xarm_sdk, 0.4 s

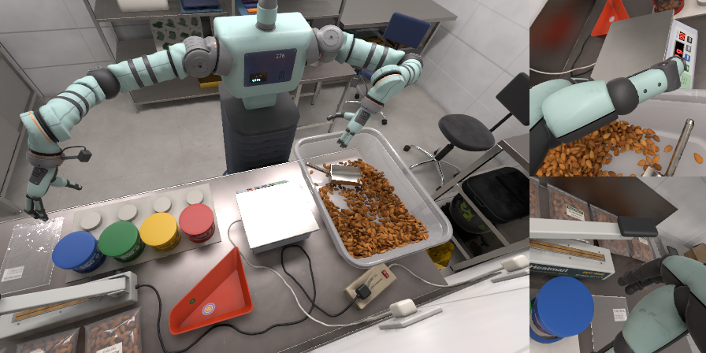R 409 -664 255, 0 0 -100, 71 -71 0, 81, tips 13 -11 103, 18 89 104, 3 89 105. L 386 168 266, -26 -2 -96, -71 68 18, 26, tips 85 -31 68, 19 -68 88, 4 -71 93. Base. Camera 836 -293 838, -52 23 -82, 30 95 7
right.set_servo_cartesian([409.0, -664.2, 254.8, 179.9, -0.2, 44.9])
right.set_gripper_position(850)
right.move_thumb(12.7, -10.7, 103.0)
right.move_index(17.5, 89.0, 104.0)
right.move_middle(3.5, 89.5, 105.3)
left.set_servo_cartesian([385.8, 168.3, 266.2, 169.5, -11.4, -131.8])
left.set_gripper_position(275)
left.move_thumb(84.8, -30.5, 68.2)
left.move_index(19.4, -67.6, 88.5)
left.move_middle(4.3, -70.8, 93.2)
base.move(0.0, 0.0, 0.0)

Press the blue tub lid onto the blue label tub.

right.set_servo_cartesian([339.8, -663.7, 264.5, 180.0, -0.2, 44.9])
right.move_thumb(12.7, -10.2, 102.9)
right.move_index(17.6, 89.1, 103.9)
right.move_middle(3.5, 89.2, 105.2)
left.set_servo_cartesian([385.2, 168.3, 266.4, 169.6, -11.4, -131.9])
left.set_gripper_position(278)
left.move_thumb(84.8, -30.7, 68.2)
left.move_middle(4.6, -71.0, 93.9)
base.move(0.0, 0.2, 0.0)
